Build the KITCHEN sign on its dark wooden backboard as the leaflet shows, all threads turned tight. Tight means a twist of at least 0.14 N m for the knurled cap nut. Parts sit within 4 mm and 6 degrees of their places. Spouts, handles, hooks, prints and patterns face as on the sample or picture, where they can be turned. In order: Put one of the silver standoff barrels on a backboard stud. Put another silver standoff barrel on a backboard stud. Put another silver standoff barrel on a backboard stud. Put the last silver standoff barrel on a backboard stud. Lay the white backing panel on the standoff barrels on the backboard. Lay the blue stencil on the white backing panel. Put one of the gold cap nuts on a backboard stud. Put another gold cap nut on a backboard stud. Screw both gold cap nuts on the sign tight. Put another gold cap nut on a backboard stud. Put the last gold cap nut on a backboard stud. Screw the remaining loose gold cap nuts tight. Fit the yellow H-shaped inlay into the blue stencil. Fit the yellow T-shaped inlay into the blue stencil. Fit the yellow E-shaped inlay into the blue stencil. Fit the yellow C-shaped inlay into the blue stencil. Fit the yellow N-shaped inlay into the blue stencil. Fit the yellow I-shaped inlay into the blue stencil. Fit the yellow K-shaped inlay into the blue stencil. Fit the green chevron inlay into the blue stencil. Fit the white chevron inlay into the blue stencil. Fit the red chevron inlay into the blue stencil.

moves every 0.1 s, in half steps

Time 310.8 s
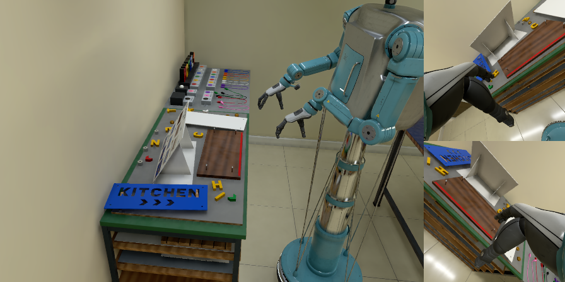C530 R586686660500600500400500502096t515488623i521606624m504606625e678618677 L594682576500600500600500497096t515512623i521394624m504394625e650640509

hold
Le487498493
Le468496485
Le454494480
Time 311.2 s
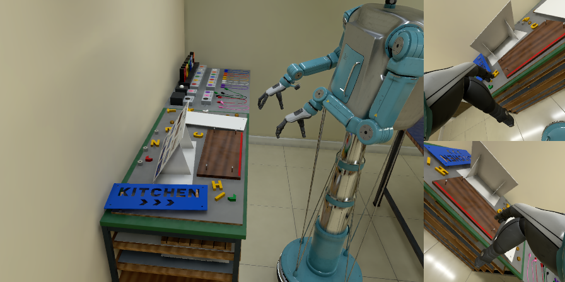C530 R586686660500600500400500502096t515488623i521606624m504606625e678618677 L594682576500600500600500497096t515512623i521394624m504394625e647639508

Le454494482
hold
hold
hold
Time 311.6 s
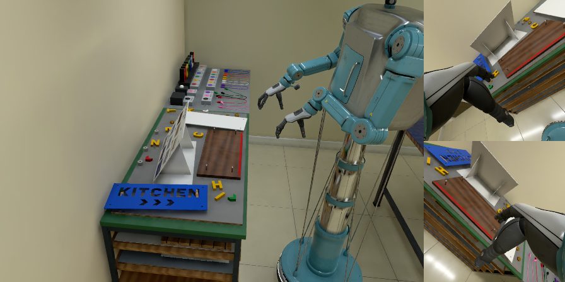C530 R586686660500600500400500502096t515488623i521606624m504606625e678618677 L594682576500600500600500497096t515512623i521394624m504394625e642638505

B500501499
B499505495
B498510488
B497516482
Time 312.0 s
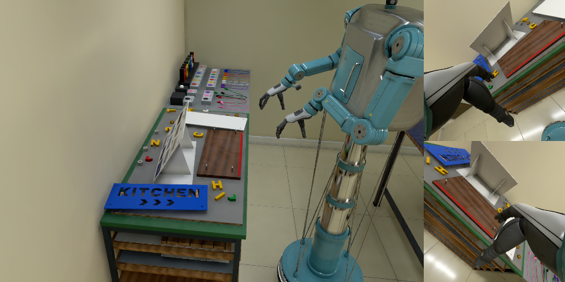C530 R588686659500600500400500505096t515488623i521606624m504606625e680618675 L594682575500600500600500495096t515512623i521394624m504394625e641638504

B497521476
B496527470
B495532464
B494536459
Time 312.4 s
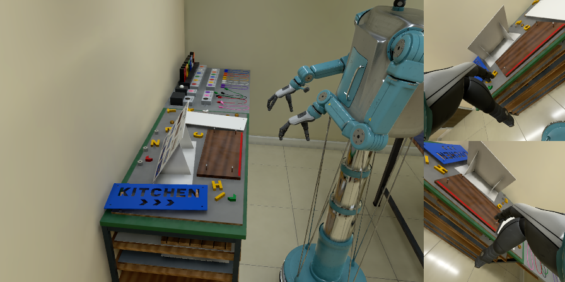C530 R599686653500600500401500514096t515488623i521606624m504606625e691618662 L597682569500600500599500485096t515512623i521394624m504394625e637638495

B494541454
B494545449
B493549445
B493553440
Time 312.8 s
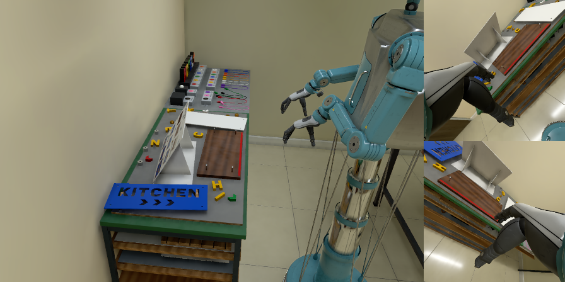C530 R616686642500600500405500530096t515488623i521606624m504606625e707618637 L600682559500600500595500470096t515512623i521394624m504394625e628638480

B493557436
B493560432
B492563429
B492566426
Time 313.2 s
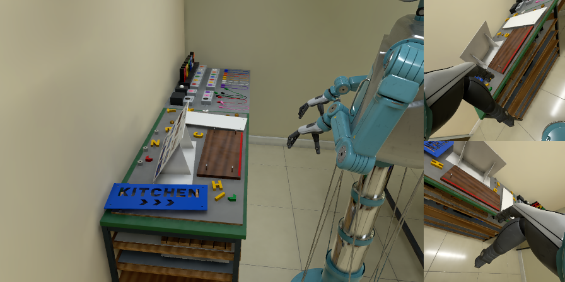C530 R632686626500600500412500547096t515488623i521606624m504606625e722618600 L601682548500600500588500453096t515512623i521394624m504394625e612638463

B492568424
B492570422
B492571420
B492572419
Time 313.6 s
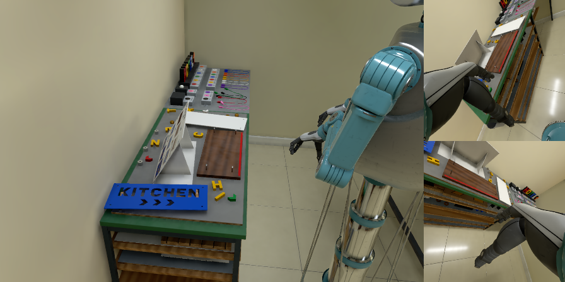C530 R650686597500600500428500569096t515488623i521606624m504606625e730618555 L599682530500600500572500431096t515512623i521394624m504394625e590638447

B492573418
B492573418
B493572418
B493572419
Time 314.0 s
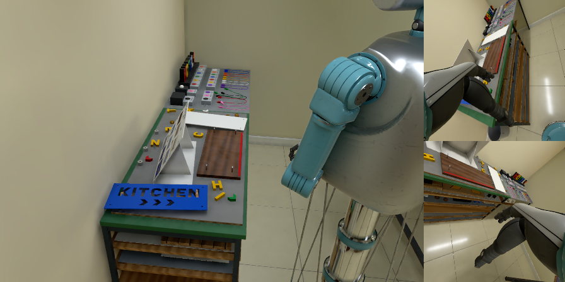C530 R659686567500600500447500585096t515488623i521606624m504606625e726618506 L593682515500600500553500415096t515512623i521394624m504394625e564638437

B492571420
B492569422
B492567424
B492565427
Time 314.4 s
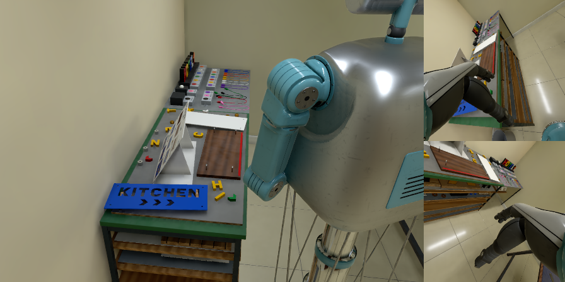C530 R661686538500600500469500595096t515488623i521606624m504606625e711618463 L585682503500600500531500405096t515512623i521394624m504394625e537638434

B492563429
B493560433
B493556437
B493553441
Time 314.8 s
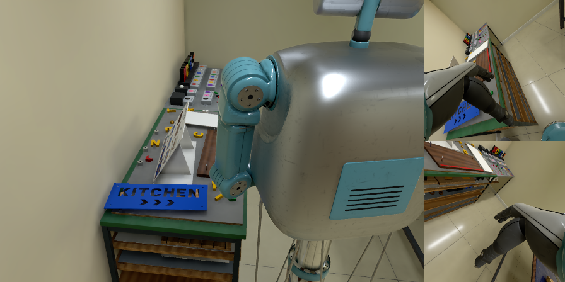C530 R656686514500600500488500599096t515488623i521606624m504606625e689618429 L574682494500600500511500401096t515512623i521394624m504394625e514638437

B493549444
B494544449
B494540455
B495536460
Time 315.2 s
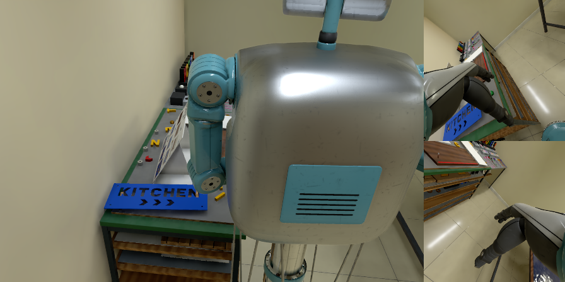C530 R650686496500600500503500600096t515488623i521606624m504606625e669618406 L566682489500600500496500400096t515512623i521394624m504394625e497638442

B495531465
B496525471
B497520477
B498515483
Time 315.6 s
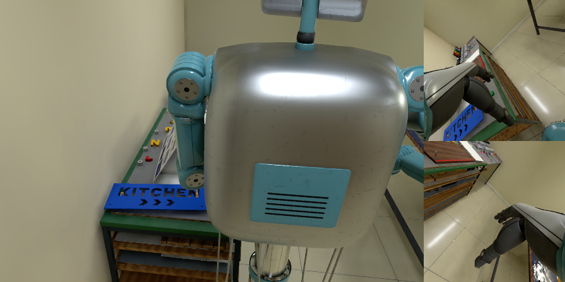C530 R645686487500600500512500599096t515488623i521606624m504606625e656618395 L562682487500600500488500401096t515512623i521394624m504394625e487638446

B498509489
B499504495
hold
B500501499
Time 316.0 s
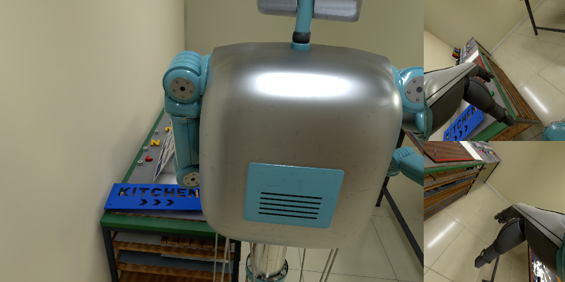C530 R645686485500600500513500599096t515488623i521606624m504606625e652618392 L561682487500600500486500401096t515512623i521394624m504394625e485638447

B499502498
B499504496
B499505495
B499505494
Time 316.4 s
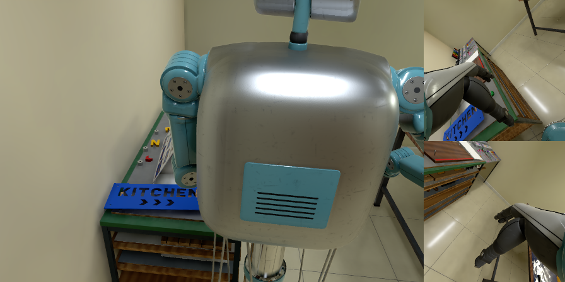C530 R644686484500600500515500599096t515488623i521606624m504606625e651618391 L560682487500600500485500401096t515512623i521394624m504394625e484638448

B499506493
B499507492
B499508492
B498508491
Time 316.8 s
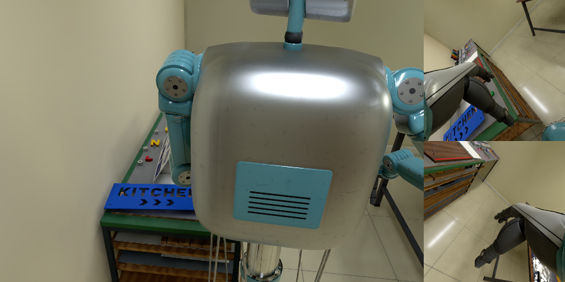C530 R642686482500600500517500599096t515488623i521606624m504606625e647618388 L559682486500600500483500401096t515512623i521394624m504394625e482638449

B498509490
B498509489
B499510489
B499510489
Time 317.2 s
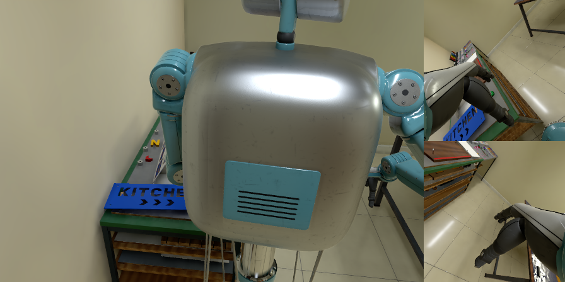C530 R640686478500600500520500598096t515488623i521606624m504606625e642618385 L557682485500600500480500402096t515512623i521394624m504394625e479638451

B498510488
B498510488
B498511488
B498511488
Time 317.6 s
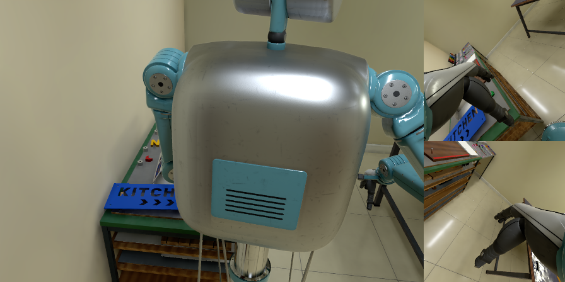C530 R638686474500600500524500597096t515488623i521606624m504606625e636618381 L555682485500600500476500403096t515512623i521394624m504394625e476638453

B498510489
B498510489
B498509489
B499509490
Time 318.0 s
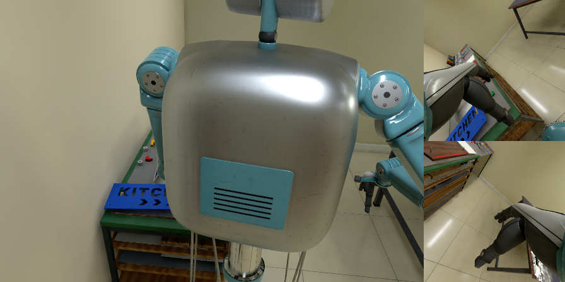C530 R635686471500600500527500596096t515488623i521606624m504606625e630618378 L552682484500600500473500404096t515512623i521394624m504394625e472638455

B499508491
B499508491
B498507491
B499506493
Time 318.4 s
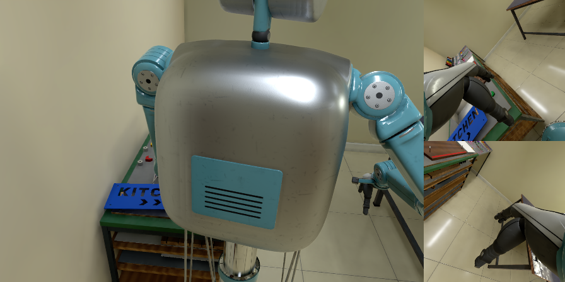C530 R633686468500600500530500596096t515488623i521606624m504606625e626618375 L551682484500600500470500405096t515512623i521394624m504394625e470638457

B499506494
B499505495
B499504496
B500502497
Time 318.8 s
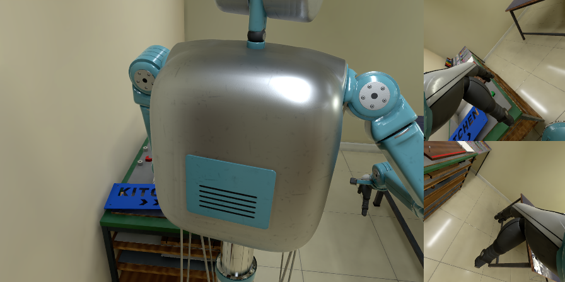C530 R632686467500600500531500595096t515488623i521606624m504606625e623618374 L550682484500600500469500405096t515512623i521394624m504394625e468638458

B500501498
hold
hold
B500501499
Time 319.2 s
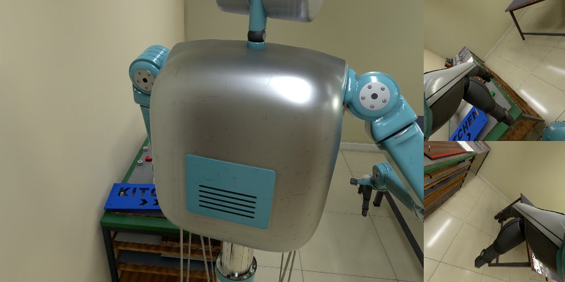C530 R632686467500600500531500595096t515488623i521606624m504606625e622618374 L550682484500600500469500405096t515512623i521394624m504394625e468638458

hold
B499502499
B499502498
B500502497
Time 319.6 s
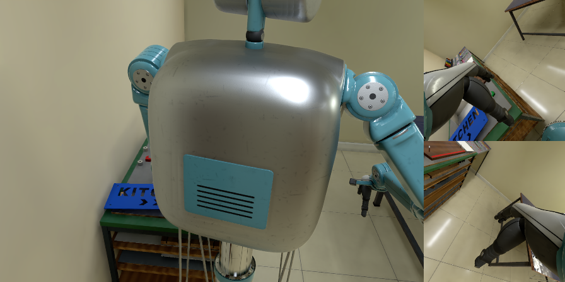C530 R631686466500600500532500595096t515488623i521606624m504606625e621618373 L549682483500600500468500405096t515512623i521394624m504394625e468638458

B500502497
B500502497
B499503497
B499503497
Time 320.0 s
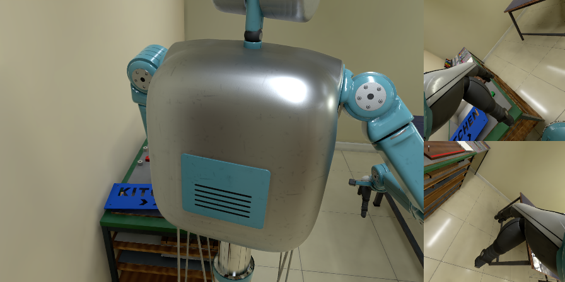C530 R631686465500600500533500595096t515488623i521606624m504606625e620618372 L549682484500600500467500406096t515512623i521394624m504394625e467638459

B499504496
B500504496
B500504495
B499504495
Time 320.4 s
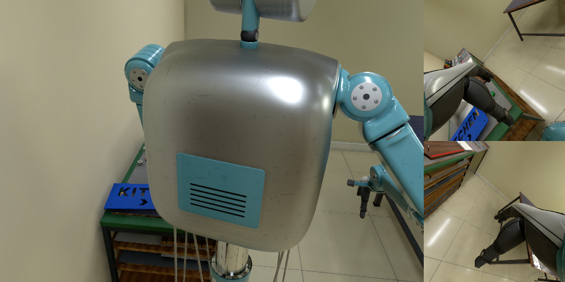C530 R630686464500600500534500594096t515488623i521606624m504606625e618618372 L548682484500600500466500406096t515512623i521394624m504394625e466638460

B499505495
B499505495
B499505494
B499505494
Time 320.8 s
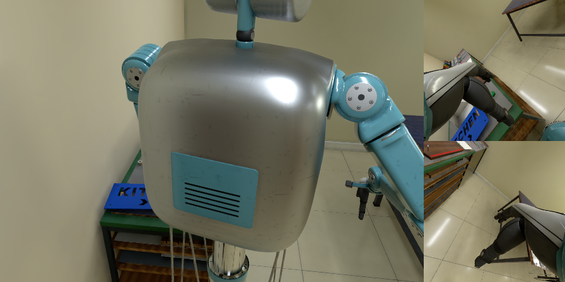C530 R628686463500600500536500593096t515488623i521606624m504606625e615618370 L547682483500600500464500407096t515512623i521394624m504394625e464638461

B499505494
B500499502
hold
hold
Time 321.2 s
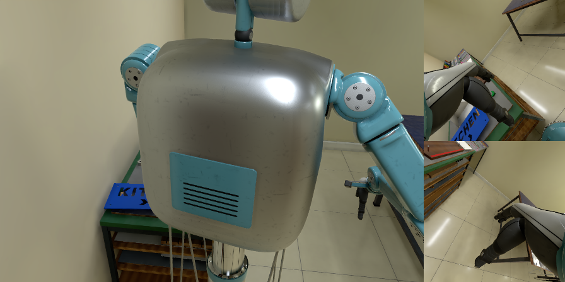C530 R628686463500600500535500594096t515488623i521606624m504606625e614618370 L547682483500600500464500407096t515512623i521394624m504394625e464638461

hold
hold
hold
hold
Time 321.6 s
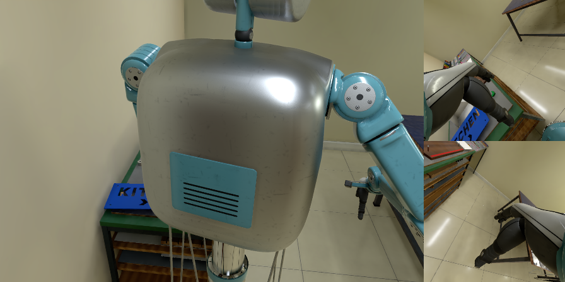C530 R628686463500600500535500594096t515488623i521606624m504606625e614618370 L546682483500600500464500407096t515512623i521394624m504394625e464638461

hold
hold
hold
hold
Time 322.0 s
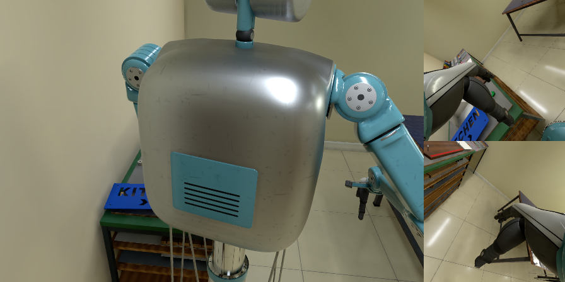C530 R628686463500600500535500594096t515488623i521606624m504606625e614618370 L547682483500600500464500407096t515512623i521394624m504394625e464638461

hold
hold
hold
hold
hold
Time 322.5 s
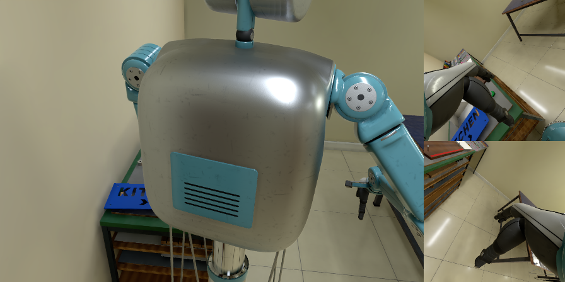C530 R628686463500600500535500594096t515488623i521606624m504606625e614618370 L547682483500600500464500407096t515512623i521394624m504394625e464638461

B500498502
B501496505
B501494506
B501495505
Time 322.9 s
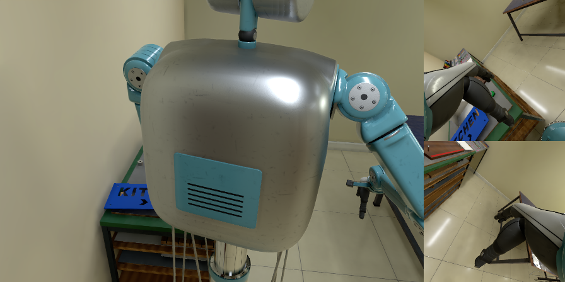C530 R629686464500600500534500594096t515488623i521606624m504606625e616618371 L548682483500600500466500406096t515512623i521394624m504394625e465638460

B500502499
Li499500500m500510500
Li497500500m500534493
Li495500500m501555471
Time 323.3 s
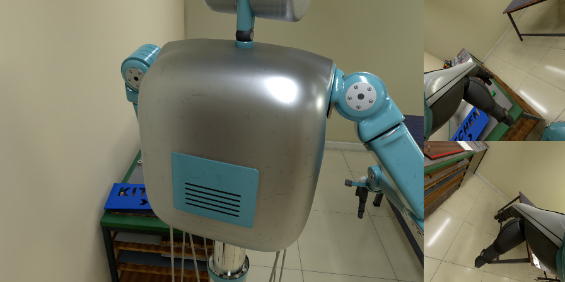C530 R628685464500600500534500594096t515488623i521606624m504606625e616618371 L546682484500600500465500406091t515512623i519394624m504417622e465638461

Li495500500m502549457
Lm502527461
hold
Lm500502492
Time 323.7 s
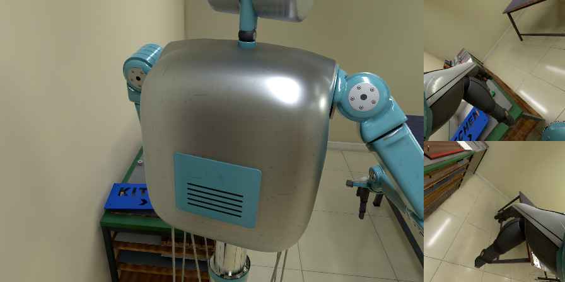C530 R629686464500600500534500594096t515488623i521606624m504606625e616618371 L547682483500600500465500406072t515512623i515395624m506456579e465638461

Lm500501495
Lm500500496
R502496500 L498498502t500497501i500508502
R500466500 L476490520500496500500t500492502i500514502
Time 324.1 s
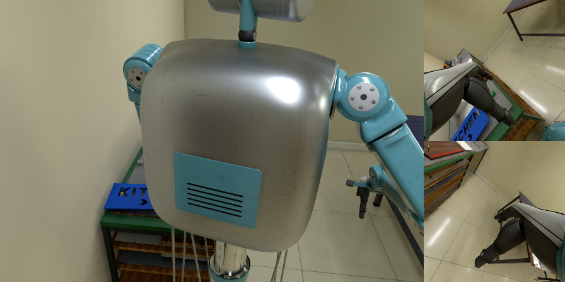C530 R629685464500600500535500594096t515488623i521606624m504606625e616618371 L547681484500600500465500406068t515511623i515399625m506456574e464638461

R498432500 L450478543500492500500t500489501i500516501
R498406500 L431472559500488500500t500488501i500512500
R500396500 L426468565500486500500t500490500i500510500
R500392500 L422466568500486500500t500490500i500512500e441486532
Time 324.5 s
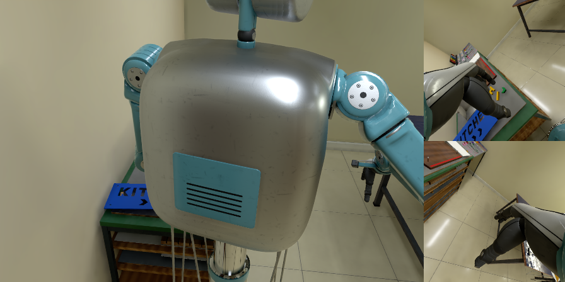C530 R629665464500600500535500594096t515488623i521606624m504606625e621611368 L532675496500600500474500403046t515497625i515416626m506456574e454637464

R500390500 L422466568500486500500t500490500i500511500e441482534
R498388500 L422466568500486500500t500490500i500504500e442480529
R500388502 L422466568500486502500t500491500i500503500e444478525
R500392500 L422466568500486502500t500502500i500502500e446474525
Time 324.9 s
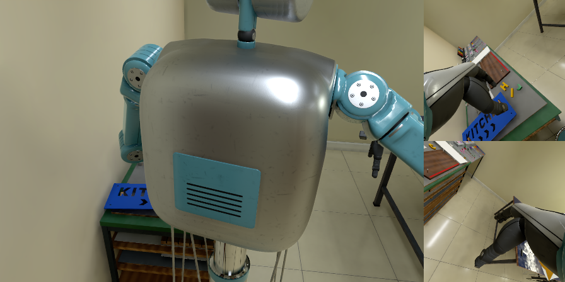C530 R629641464500600500534500594096t515488623i521606624m504606625e629602368 L516668510500600500484500401031t515486625i515424626m506456574e442633471

R500396500 L422466570500486500500t500493499i501513498m500500499e446472525
R500410500 L422466568500486500500t500499500i500501500m501500500e446470523
R500428500 L422466568500486500500t500496500m500500501e448468521
R500458502 L422466568500486502500t500498500m500500501e452466521
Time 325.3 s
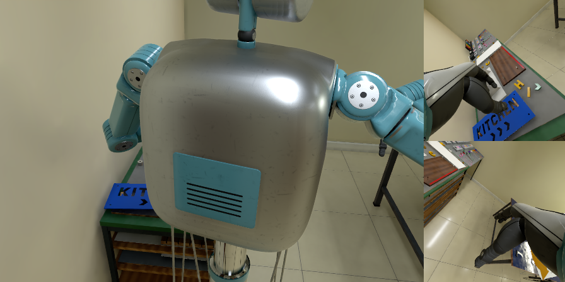C530 R628624464500600500534500594096t515488623i521606624m504606625e635595371 L499661525500600500494500400027t515484625i515426626m506456574e430627476

L422466568500486502500e454464518
L422466568500486500500e455462518
R500500500 L422466568502486500500e457462516
L422466568502486500500e461462516
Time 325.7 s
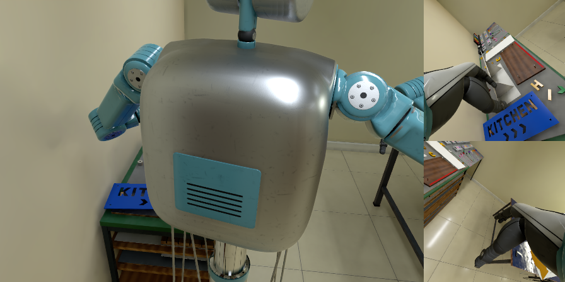C530 R628623464500600500534500594096t515488623i521606624m504606625e635594372 L483654539500600500504500400026t516482625i515425626m506456574e421619479

L422466568500486500500e465462515
L422466568500486500500e469462515
L422466568500486500500e473462515
L422466568500486502500
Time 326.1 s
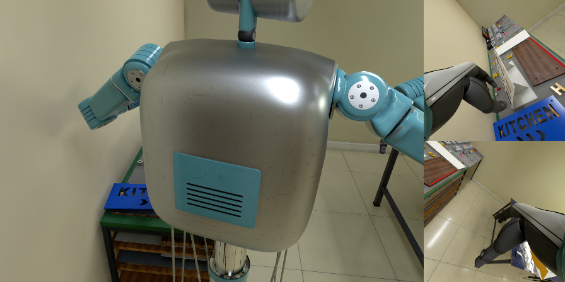C530 R628623464500600500534500594096t515488623i521606624m504606625e636594372 L466646553500600499514499401026t516482625i515425626m506456574e414611482

L422466568500486502500
L422466568500486500500
L422466568502486500500
L422466568502486500500
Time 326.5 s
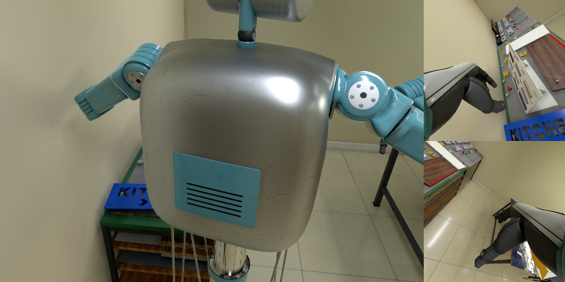C530 R628623464500600500534500594096t515488623i521606624m504606625e635594372 L452640565500600499523499403026t516482625i515425626m506456575e411605486

L422466568500486500500
L422464568500486500500
L424466567500486502500
L424466567502486502500
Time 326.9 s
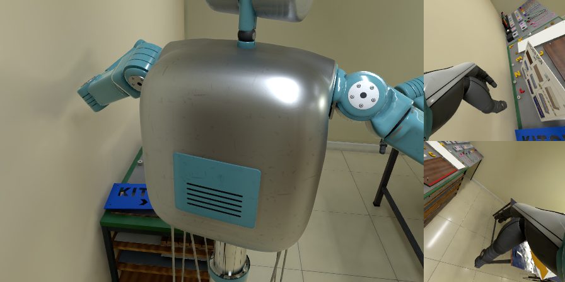C530 R628623464500600500534500594096t515488623i521606624m504606625e635594372 L433632581500600499534499406026t516482625i515425626m506456575e412600492

L426468565502486502500
L433472556502488502500
L446476545500490502500
L470486527
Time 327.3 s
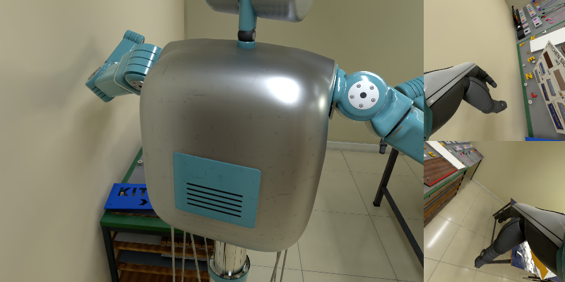C530 R628623464500600500534500594096t515488623i521606624m504606625e635594372 L420626592500600499541499409026t516482625i515425626m506456575e417595499

hold
L500500500502500500500
hold
hold
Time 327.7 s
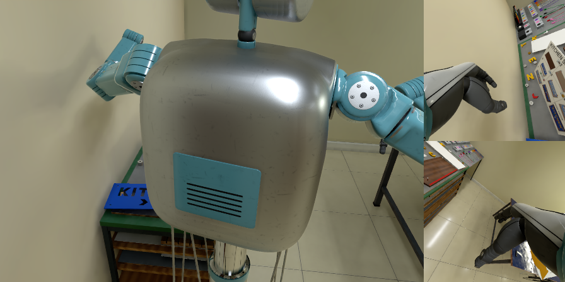C530 R628623464500600500534500594096t515488623i521606624m504606625e635594372 L420626593500600500541500409026t516482625i515425626m506456574e418594500

R500502500 L500502502
R502506500e498512500 L500508502e500504500
R502514500e496524502 L500514500e500514500
R500520500e496532502 L500520500e502524500
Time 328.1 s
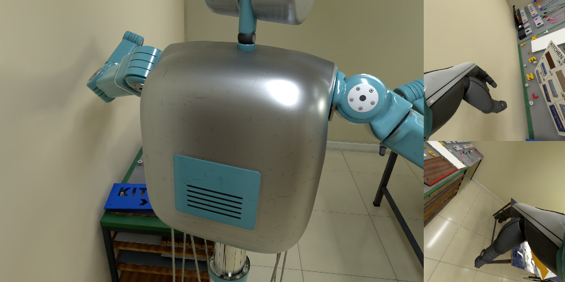C530 R629625464500600500534500594096t515488623i521606624m504606625e635596372 L420628593500600500541500409026t516482625i515425626m506456575e418595500

R500526500e496536502 L500526500e504532502
R500534500e496542502 L500534500e504538502
R500540500e496548502 L500540500e502542500
R500546500e496552502 L500546500e502546500
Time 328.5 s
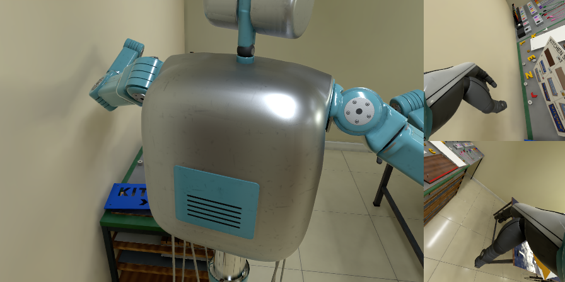C530 R629633464500600500534500594096t515488623i521606624m504606625e634605372 L420636593500600500541500409026t516482625i515425626m506456575e418603500

R500550500e494554501 L500552500e504550500
R500548500e494552501 L500548500e504548500
R500546500e496548500 L500544500e502544500
R500542500e498546502 L500542500e502544502
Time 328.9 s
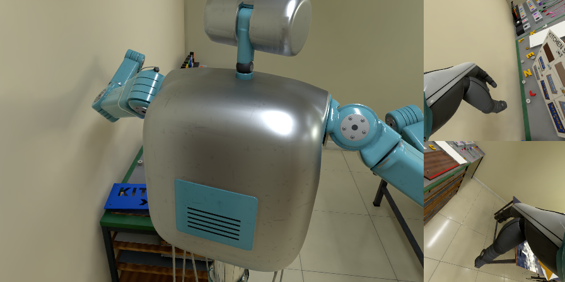C530 R629642464500600500534500594096t515488623i521606624m504606625e633616372 L420645593500600500541500409026t516482625i515425626m506456574e419613500

R500542500e498546502 L500542500e502544502
R500540500e498546502 L500540500e502544502
R500542500e498546502 L500542500e500544502
R500540500e500546502 L500542500e500544502
